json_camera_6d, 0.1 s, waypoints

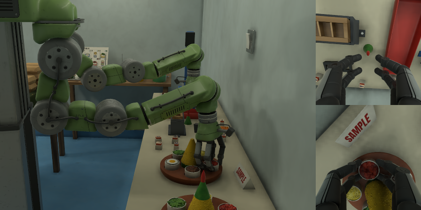R 178 195 1049, 11 96 24, -63 26 -73, 31, tips 19 -22 146, 18 25 146, -18 25 146, -18 -22 146. L 166 4 1525, -1 96 27, 0 -27 96, 31, tips 18 24 147, 18 -24 146, -18 -23 146, -18 24 146. Base. Camera 514, 1 -96 -28
{"right": {"position": [0.178, 0.195, 1.049], "rotation": [0.766, 0.071, -0.639, -0.633, 0.260, -0.729], "gripper": 0.031, "thumb": [0.019, -0.022, 0.146], "index": [0.018, 0.025, 0.146], "middle": [-0.018, 0.025, 0.146], "ring": [-0.018, -0.022, 0.146]}, "left": {"position": [0.166, 0.004, 1.525], "rotation": [-1.000, -0.007, -0.004, -0.002, -0.274, 0.962], "gripper": 0.031, "thumb": [0.018, 0.024, 0.147], "index": [0.018, -0.024, 0.146], "middle": [-0.018, -0.023, 0.146], "ring": [-0.018, 0.024, 0.146]}, "base": [0.000, 0.000, 0.000]}

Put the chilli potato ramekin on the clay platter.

{"right": {"position": [0.179, 0.195, 1.049], "rotation": [0.767, 0.079, -0.637, -0.633, 0.257, -0.730], "gripper": 0.018, "thumb": [0.019, -0.023, 0.146], "index": [0.018, 0.024, 0.146], "middle": [-0.018, 0.024, 0.146], "ring": [-0.018, -0.021, 0.146]}, "left": {"position": [0.167, 0.015, 1.528], "rotation": [-1.000, -0.003, -0.014, -0.012, -0.276, 0.961], "gripper": 0.022, "thumb": [0.018, 0.019, 0.147], "index": [0.018, -0.020, 0.146], "middle": [-0.018, -0.019, 0.146], "ring": [-0.018, 0.020, 0.146]}, "base": [0.000, 0.000, 0.000]}
